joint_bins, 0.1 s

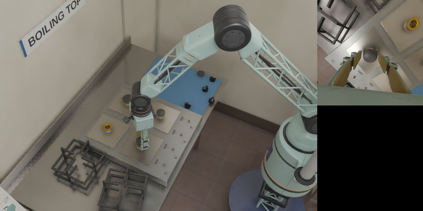R joints -26 42 102 0 35 -19, 729 341 940, 0 0 -100, 70 -71 0, 72. Torso joints 160. Camera 269 1171 2376, 26 -57 -78, -89 -45 3

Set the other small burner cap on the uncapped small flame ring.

128 125 128 128 131 128 104 128
